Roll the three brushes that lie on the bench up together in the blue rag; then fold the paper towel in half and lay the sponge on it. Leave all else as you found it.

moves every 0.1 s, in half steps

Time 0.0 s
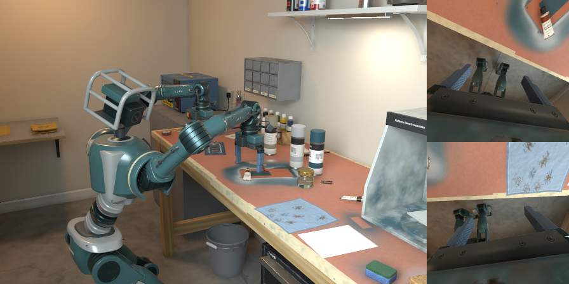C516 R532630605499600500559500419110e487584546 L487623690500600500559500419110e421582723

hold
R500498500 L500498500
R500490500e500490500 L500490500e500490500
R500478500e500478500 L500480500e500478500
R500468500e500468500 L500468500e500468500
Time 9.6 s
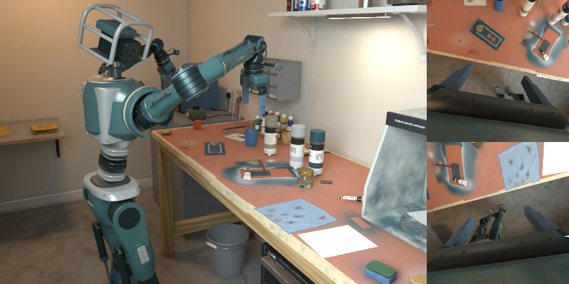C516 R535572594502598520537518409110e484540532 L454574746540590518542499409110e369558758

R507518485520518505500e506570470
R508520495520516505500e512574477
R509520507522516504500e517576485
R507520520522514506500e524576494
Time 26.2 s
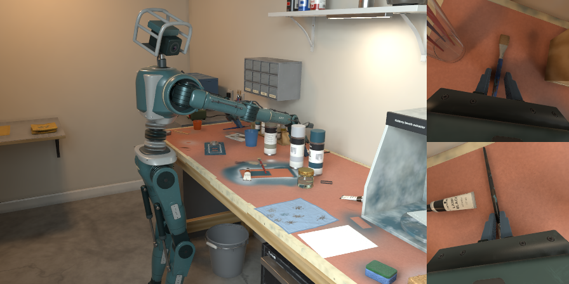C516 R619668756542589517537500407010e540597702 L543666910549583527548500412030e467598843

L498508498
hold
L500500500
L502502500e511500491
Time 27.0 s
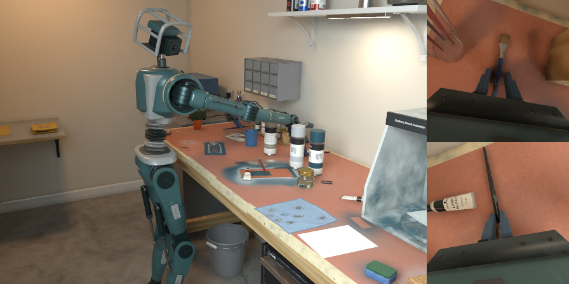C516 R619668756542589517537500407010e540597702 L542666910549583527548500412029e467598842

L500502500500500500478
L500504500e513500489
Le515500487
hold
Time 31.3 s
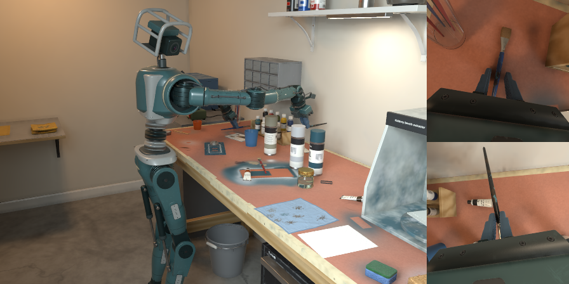C516 R619630757537589526557500418010e545579689 L536666906546586524546500411030e452597852

L500510498
L500500500
hold
hold
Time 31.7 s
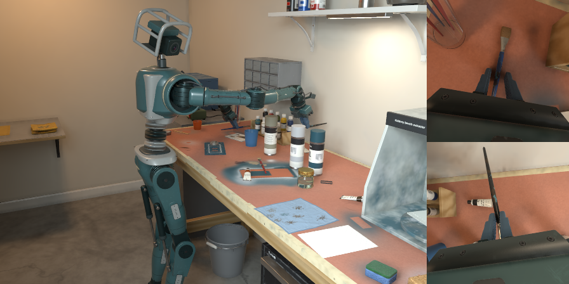C516 R619630757537589526557500418010e545579689 L536666906546586524546500411030e452597852

hold
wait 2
L500500500500500500478
hold
hold
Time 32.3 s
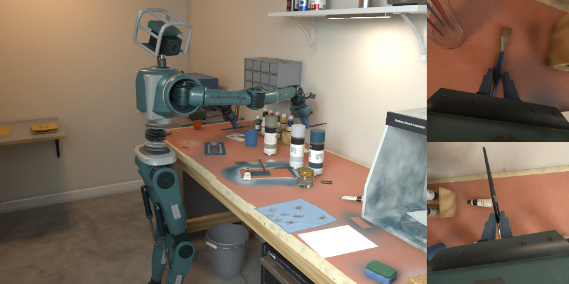C516 R619630757537589526557500418010e545579689 L536666906546586524546500411022e452597852

hold
hold
hold
L500500500500500500497
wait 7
L500502498
hold
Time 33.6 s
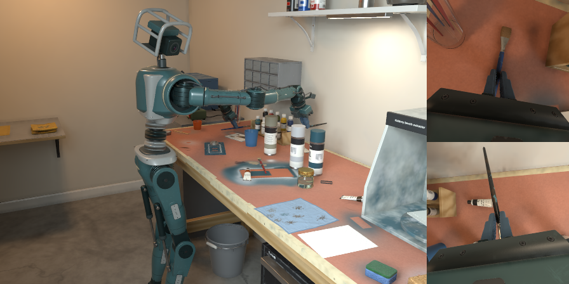C516 R619630757537589526557500418010e545579689 L536666906546586524546500411010e452597852

hold
R500474500500494500500 L500488500
R496444500500486500500 L498472500
R488414501500478500500 L496454498
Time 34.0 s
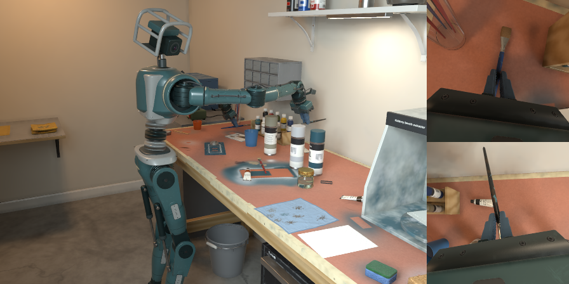C516 R618623757535589528562500422010e546577688 L536663905546586524546500411010e450596853

R474404498500470500500 L489444493500502500500
R449412491500466500500 L474436476500508500500
R425434483500466500500e499474424 L457430459500512500500
R404462479500466500500 L444430444500516500500
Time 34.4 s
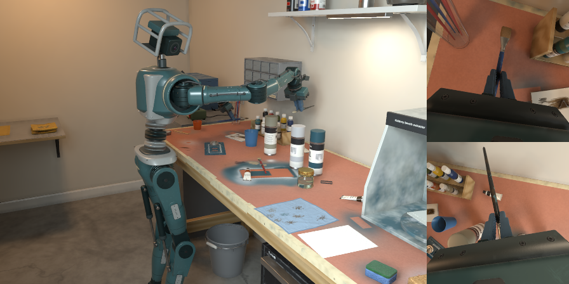C516 R609607755529589535577500436010e546571679 L531651901547586522542500409010e438589859

R394484475500468500500 L443434436500518500500
R390498476500472500500 L451444429500520500500
R388502476498474502500 L461452423498524500500
R388504476500474502500 L472466420498536500500
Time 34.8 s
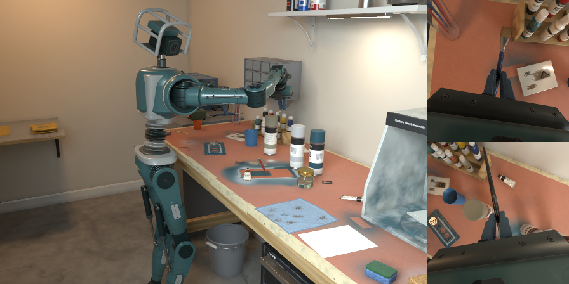C516 R584605749520589540590500456010e543572662 L520638884550586514526500403010e421583862

R390504476500472502500e482502439 L485478421498548500500e472482502
R390504476500472502500 L496488418500554500500e488490501
R388504476500472502500 L502492416500554500500
R388506476500472502500 L502500412500554500500
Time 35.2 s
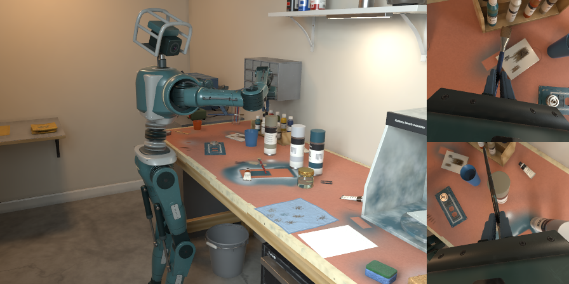C516 R561605744512589544597500475010e539573649 L519636867551586494488500401010e417581863

R390510476498470502500 L504498410498554500500
R396532477498468502500 L504500410498554500500
R408554480500466500500 L504500410500554500500
R435582486500466502500e482526469 L504500410500554500500
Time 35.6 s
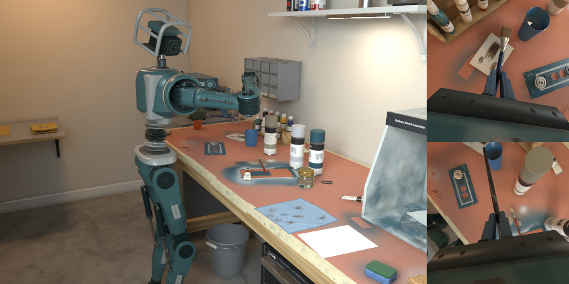C516 R540613739502589545600499498010e535576641 L520636848545586475451500413010e420583862

R461596491500468502500e487528481 L504500414500552500500
R484592497500474502500 L503502428500544500500
R494574498500480500500 L500502444500534500500
R498540500 L500498468498518500500
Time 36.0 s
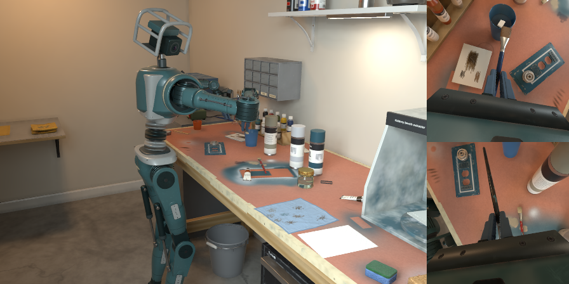C516 R537630738493589545599500515010e533582639 L520636834536586463428500431010e426584862

hold
L500500500500500500500
hold
hold
B500499500
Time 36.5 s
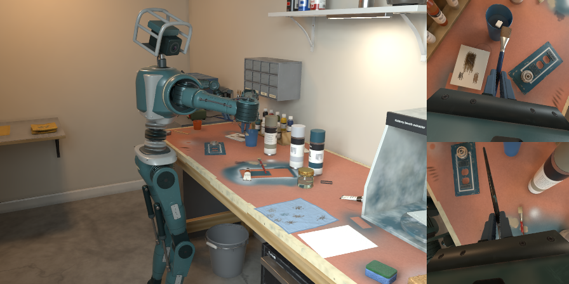C516 R537630738493589545599500515010e533582639 L520636834535586463427500431010e426585862

B499497500
B498494500
B497491500
B496488500
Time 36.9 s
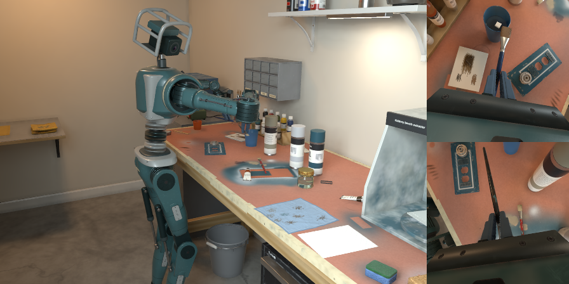C516 R537630736493589545599500515010e533582637 L520636831535586463428500431010e426585860

B496486500
B495484500
B494481500
B493479500
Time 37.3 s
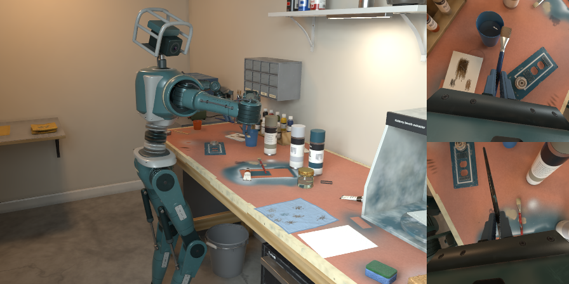C516 R538630728493589545599500515010e534582630 L521636823535586463428500431010e427585853

B493477500
B492475500
B492473500
B491471500
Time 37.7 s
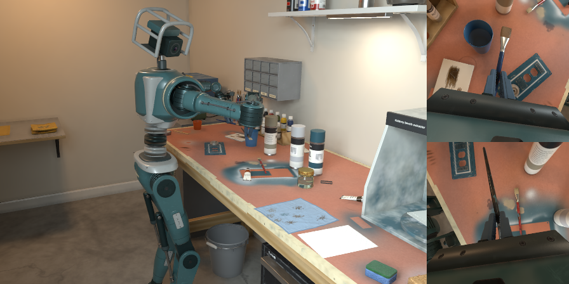C516 R540630717493589545599500515010e536582619 L523636812535586463428500431010e429585842

B490469500
B490467500
B489465500
B489464500
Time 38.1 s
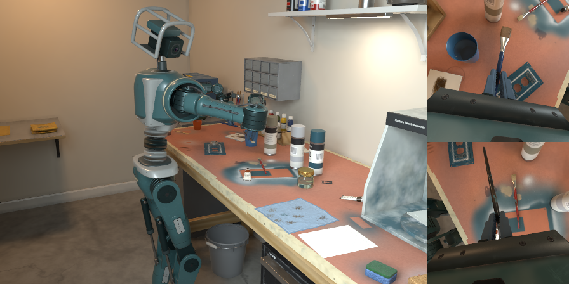C516 R542630703493589545599500515010e537582605 L525636798535586463428500431010e431585828

B488463500
B488462500
B488461500
B488460500
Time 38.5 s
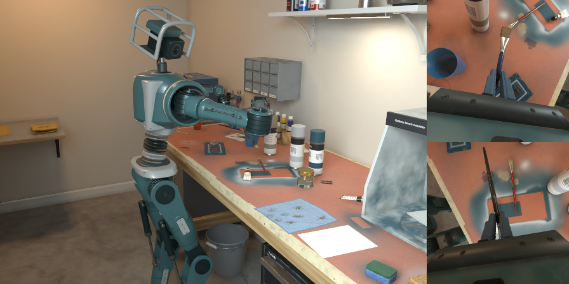C516 R544630686493589545599500515010e540582588 L527636781535586463428500431010e433585811

B487459500
B487459500
B487458500
B487458500
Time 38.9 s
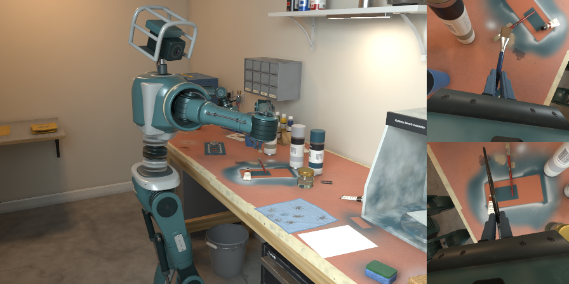C516 R546630668493589545599500515010e542582571 L529636763535586463428500431010e435585794

B487458500
B487458500
B487458500
B487459501
